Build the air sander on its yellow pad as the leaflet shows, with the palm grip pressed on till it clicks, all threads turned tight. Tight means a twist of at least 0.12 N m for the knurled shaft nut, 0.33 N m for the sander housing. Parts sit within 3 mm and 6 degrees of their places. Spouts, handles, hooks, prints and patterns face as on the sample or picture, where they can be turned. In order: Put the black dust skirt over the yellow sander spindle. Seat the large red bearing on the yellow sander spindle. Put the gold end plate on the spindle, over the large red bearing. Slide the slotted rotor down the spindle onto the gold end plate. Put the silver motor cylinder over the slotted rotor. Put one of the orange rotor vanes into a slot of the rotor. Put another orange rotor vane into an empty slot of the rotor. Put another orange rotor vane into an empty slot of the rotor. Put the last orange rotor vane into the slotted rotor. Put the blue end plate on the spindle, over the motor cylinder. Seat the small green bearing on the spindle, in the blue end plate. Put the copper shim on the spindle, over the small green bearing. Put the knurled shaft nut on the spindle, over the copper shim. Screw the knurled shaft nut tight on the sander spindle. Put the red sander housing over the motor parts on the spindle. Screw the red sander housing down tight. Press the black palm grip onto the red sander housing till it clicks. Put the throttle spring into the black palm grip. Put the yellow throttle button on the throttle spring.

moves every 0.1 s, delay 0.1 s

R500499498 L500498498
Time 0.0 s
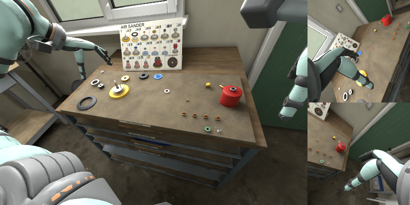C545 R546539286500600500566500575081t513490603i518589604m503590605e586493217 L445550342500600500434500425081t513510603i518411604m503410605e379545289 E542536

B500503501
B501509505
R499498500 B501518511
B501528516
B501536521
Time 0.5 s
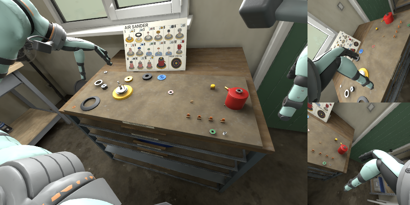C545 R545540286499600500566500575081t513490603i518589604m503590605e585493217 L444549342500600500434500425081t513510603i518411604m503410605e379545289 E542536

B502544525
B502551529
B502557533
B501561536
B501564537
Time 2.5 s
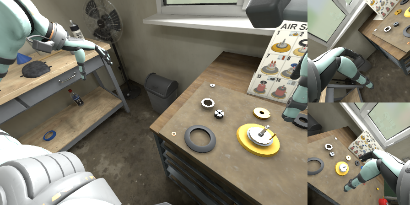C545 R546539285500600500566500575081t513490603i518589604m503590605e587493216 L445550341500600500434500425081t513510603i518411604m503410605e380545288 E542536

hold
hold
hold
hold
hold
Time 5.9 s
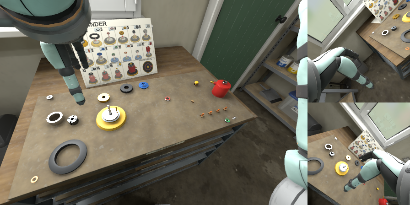C548 R470539295500600500464500593081t513490603i518589604m503590605e550492299 L375556241508600502533499406081t513510603i518411604m503410605e385550155 E479536

Re499500500 L515518530501503495500e487512523
Re499500500 L518517532501504495500e487511527
Re498501500 L521517533501504495500e487510529
L523516534500504497500e488507532
L524515534500504498500e489502533
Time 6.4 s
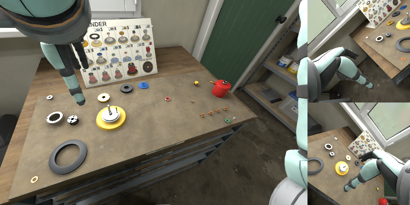C548 R470539295500600500464500593081t513490603i518589604m503590605e550492299 L384567258518598502527497404081t513510603i518411604m503410605e378555169 E479536

L526513533500504499500e490498534
L526512530499504500500e491495533
L525512527499503501500e493495533
L523510525499502502500e494492529
L520509522499502503500e496486528
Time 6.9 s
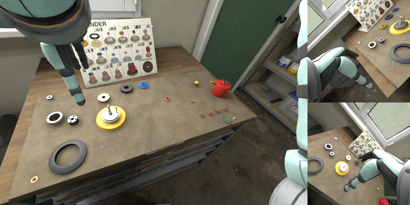C548 R470539295500600500464500593081t513490603i518589604m503590605e550492298 L397576276519598497520493402081t513510603i518411604m503410605e372553187 E479536

L516508519500501504500e497486523
L513506515500500505500e499484521
L509506512500499505500e500482517
L505503509501498505500e501481513
Re499500501 L501503506501497505500e502481509
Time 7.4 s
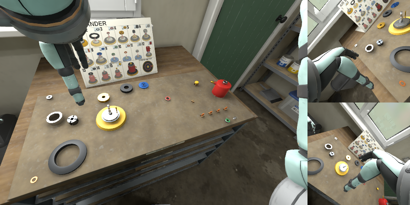C548 R470538295500600500464500593081t513490603i518589604m503590605e550491298 L404581286511599495520493402081t513510603i518411604m503410605e371543199 E479536

L499503504501496504500e502483506
L496502502500496504500e503483505
L495500501501496504500e504484504
L495500500501496503500e502488500
L495500498501496502500e502491500
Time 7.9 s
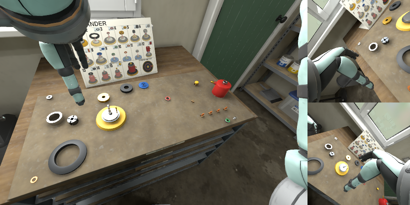C548 R470538295500600500464500593081t513490603i518589604m503590605e550491298 L402582289503600497527496404081t513510603i518411604m503410605e373533201 E479536

L494499498501496502500e502490499
L495499498501497501500e502492499
L496499498501498501500e502494499
L497499498501498501500e501497499
L498498498501498501500e501498500
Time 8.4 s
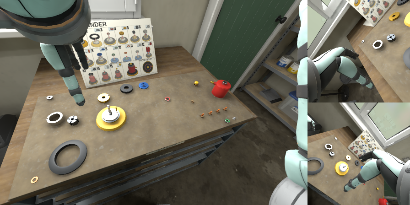C548 R470539295500600500464500593081t513490603i518589604m503590605e549492298 L398583288501600499533499406081t513510603i518411604m503410605e374528200 E479536

Le501498502
hold
hold
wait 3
L502497499
hold
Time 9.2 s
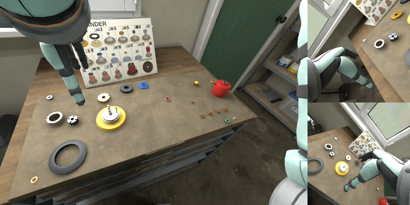C548 R470539295500600500464500593081t513490603i518589604m503590605e549492298 L398583288500600500535500406081t513510603i518411604m503410605e374527199 E479536

hold
L502498499
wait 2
R501499498
R500501496497500502500
R497505492493501503500e499503503
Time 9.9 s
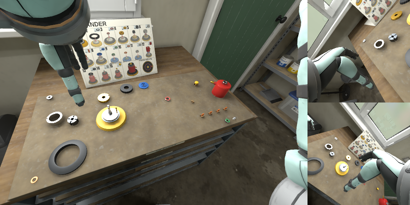C548 R470539295500600499464501593081t513490603i518589604m503590605e549491298 L398583288500600500535500406081t513510603i518411604m503410605e374527199 E479536

R494508488489502505500e498502501
R492509482485504507500e498503502
R490511477480506508500e498504504
R488511472475508510500e498505505
R486508466470511511500e498505505
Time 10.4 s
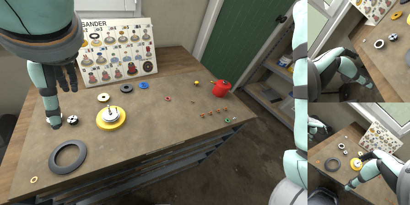C548 R464544284487595471470524592081t513490603i518589604m503590605e549493299 L398583288500600500535500406081t513510603i518411604m503410605e374527199 E479536

R484505462465515511500e498506505
R481499461459520511500e498507506
R478492462454525510500e498508507
R475484466449530509500e498508507
R473477474445534506500e498509508
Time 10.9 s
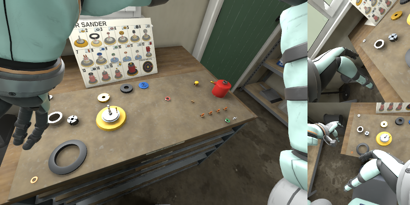C548 R452543262451548427490580559081t513490603i518589604m503590605e547495301 L398583288500600500535500406081t513510603i518411604m503410605e374527199 E479536

R472471486441538502500e498510508
R471470500437542498500e498510508
R472474514434545495500e499510508
R476480526432546492500e498508506
R481490535431546489500
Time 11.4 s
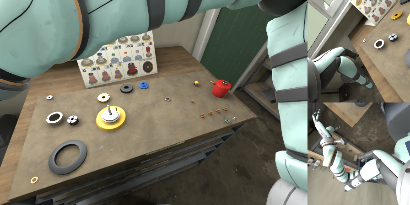C548 R434527263404483477497586449081t513490603i518589604m503590605e546499304 L398583288500600500535500406081t513510603i518411604m503410605e374527199 E479536

R489500539431545486500 L501498499
R497510537431544486500e499503502
R505519534433544487500
R512525529437544488500
R518530525441544488500e499500500
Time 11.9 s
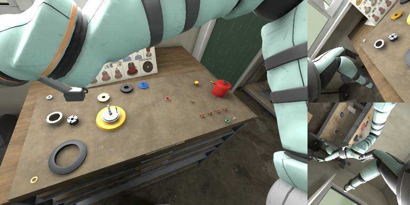C548 R431534286424536554440490421081t513490603i518589604m503590605e545500305 L398583288500600500535500406081t513510603i518411604m503410605e374527199 E479536

R522533520446543490500e499498499
R526532515453542491500e499499499
R529531510460541491500e499500500
R530528506466539491500e498500499
R530525503472536491500e498499499
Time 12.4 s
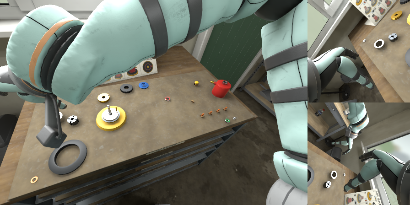C548 R446554294475591533406469513081t513490603i518589604m503590605e545501305 L398583288500600500535500406081t513510603i518411604m503410605e374527199 E479536

R528521500477531492500e498499499
R525516499482527493500e499499500
R522512498487522494500e498501500
R518509497491517495500e498501500
R513505498494512496500e499500500
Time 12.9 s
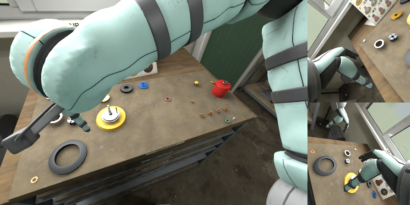C548 R460565294497600504425495566081t513490603i518589604m503590605e545500305 L398583288500600500535500406081t513510603i518411604m503410605e374527199 E479536

R507501499497506498500e498501500
R503499499499502499500
hold
hold
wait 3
R502498499
